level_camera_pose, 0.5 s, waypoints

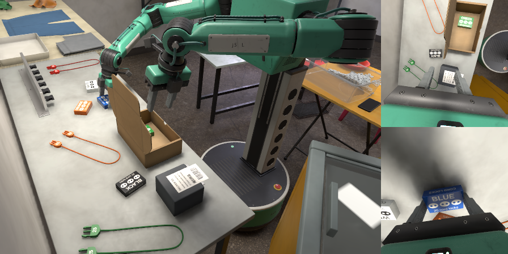R -361 727 1103, -20 97 -16, 63 0 -78, 84. L -62 431 646, -23 97 9, 81 14 57, 50. Base. Camera 744, 3 62 79, 100 -5 0
R410682526480597484563500422084 L484608411477597509581514557050 B500500500

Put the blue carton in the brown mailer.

R411664524480597484562500422082 L485608411
